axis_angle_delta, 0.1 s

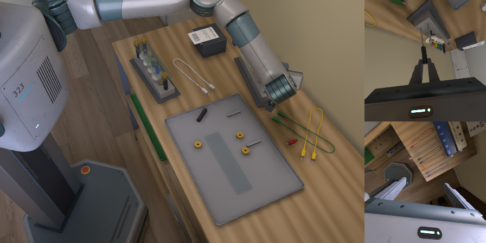R 332 -502 1227, 0 0 -100, 0 -100 0, 128. L 735 445 956, 1 87 -50, -100 1 0, 16. Base. Camera 643 -458 1789, -17 57 -80, 97 26 -2

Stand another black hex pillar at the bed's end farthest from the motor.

right position: 0.0 0.0 0.0; rotation: -0.77 -0.64 -0.01 0.1
left position: 0.0 0.0 -0.6; gripper: 0.0
base: 0.0 0.0 0.0
